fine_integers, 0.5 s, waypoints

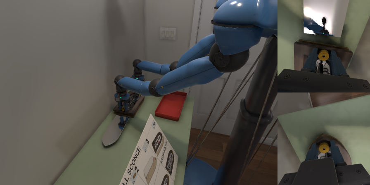R 633 -311 56, 0 1 -100, -100 -3 0, 36. L 627 -17 57, 0 0 -100, 100 2 0, 34. Base. Camera 145 800 766, 34 -78 -53, -92 -38 -4
63271,-31112,5630,-22501,21870,59,3607,62725,-1718,5686,-21988,-22363,3,3447,0,0,0

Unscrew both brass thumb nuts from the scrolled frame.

63260,-31126,5677,-23461,20893,20,2002,62741,-1713,5743,-20987,-23399,-65,1983,-4,4,0
